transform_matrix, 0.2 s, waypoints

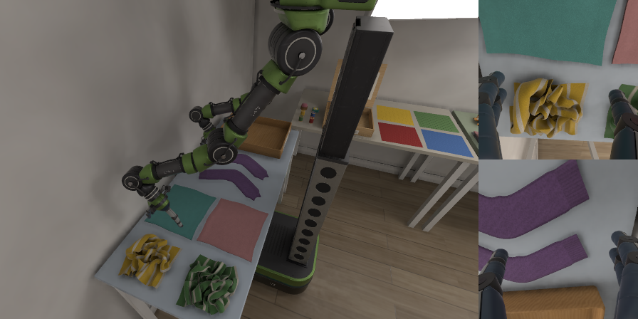R 492 -1 931, 0 0 -100, 100 0 0, 126, tips 0 -75 146, 12 74 147, -12 74 147. L 482 482 928, 0 0 -100, -100 0 0, 126, tips 0 75 145, 12 -74 147, -12 -74 147. Base. Camera -19 896 1760, 27 -70 -66, -93 -36 0
right matrix: 0.000 1.000 -0.003 0.492 1.000 0.000 -0.003 -0.001 -0.003 -0.003 -1.000 0.931; gripper: 0.126; thumb: 0.000 -0.075 0.146; index: 0.012 0.074 0.147; middle: -0.012 0.074 0.147
left matrix: 0.001 -1.000 -0.003 0.482 -1.000 -0.001 -0.003 0.482 0.003 0.003 -1.000 0.928; gripper: 0.126; thumb: 0.000 0.075 0.145; index: 0.012 -0.074 0.147; middle: -0.012 -0.074 0.147
base: 0.000 0.000 0.000

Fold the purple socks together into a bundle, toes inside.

right matrix: 0.035 0.998 0.049 0.486 0.999 -0.035 0.001 -0.004 0.003 0.049 -0.999 0.930; gripper: 0.125; thumb: 0.000 -0.070 0.146; index: 0.012 0.069 0.147; middle: -0.012 0.069 0.147
left matrix: 0.018 -1.000 0.022 0.482 -1.000 -0.018 0.003 0.474 -0.003 -0.022 -1.000 0.929; gripper: 0.125; thumb: 0.000 0.070 0.145; index: 0.012 -0.069 0.147; middle: -0.012 -0.069 0.147
